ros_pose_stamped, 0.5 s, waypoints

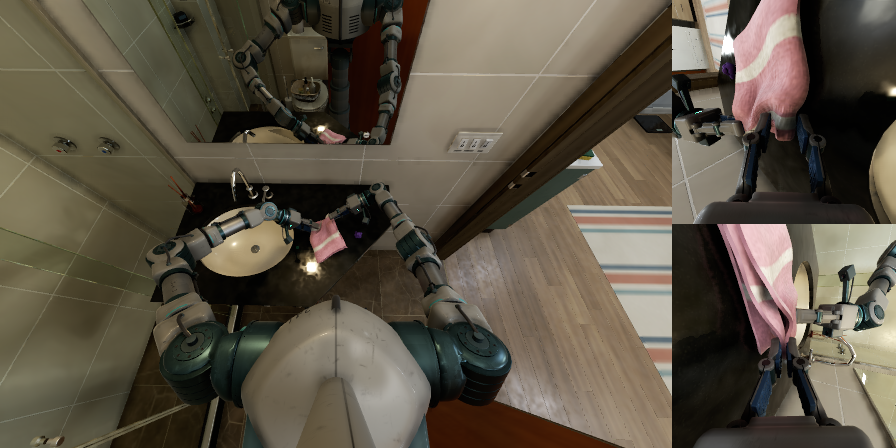R 534 14 930, -32 87 -37, -11 35 93, 5. L 490 104 912, 5 -71 -70, -5 70 -71, 33. Base. Head 0 62. Camera 54 2 1771, 47 0 -88, 0 -100 0
right_pose: {position: {x: 0.5344, y: 0.0143, z: 0.9304}, orientation: {x: 0.138, y: -0.816, z: -0.553, w: 0.100}}
right_gripper: {position: 0.0046}
left_pose: {position: {x: 0.4898, y: 0.1038, z: 0.9121}, orientation: {x: -0.031, y: 0.922, z: -0.386, w: 0.012}}
left_gripper: {position: 0.0335}
base: {forward: 0.0000, left: 0.0000, turn_left: 0.000}
head: {pan: 0.000, tilt: 1.080}

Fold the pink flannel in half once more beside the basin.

right_pose: {position: {x: 0.5319, y: 0.0144, z: 0.9310}, orientation: {x: 0.137, y: -0.815, z: -0.554, w: 0.101}}
right_gripper: {position: 0.0000}
left_pose: {position: {x: 0.4900, y: 0.1028, z: 0.9123}, orientation: {x: -0.031, y: 0.922, z: -0.386, w: 0.012}}
base: {forward: -0.0001, left: 0.0000, turn_left: 0.000}
head: {pan: 0.001, tilt: 1.080}
